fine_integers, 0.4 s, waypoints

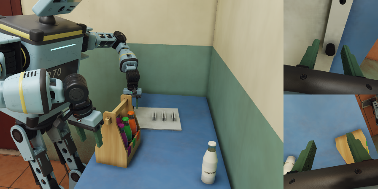R 462 -308 252, 2 25 -97, -100 10 0, 60. L 282 411 59, 0 0 -100, -94 -33 0, 42. Base. Camera 902 -921 697, -36 86 -35, 92 39 1
46206,-30803,25247,-19774,21823,2559,6021,28209,41131,5854,25642,-18118,-5,4250,0,0,0

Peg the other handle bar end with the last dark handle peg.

46207,-30807,25234,-19772,21824,2562,6021,28187,41134,5886,25695,-18161,85,250,3,-9,-1
